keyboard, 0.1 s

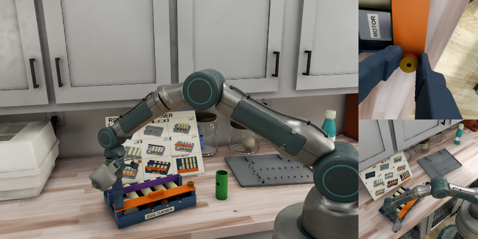R -227 553 897, 3 99 -12, 26 -13 -96, 27. Base. Camera 648, -1 26 97, 100 2 0

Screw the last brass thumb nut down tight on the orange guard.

> a3 e12 x27
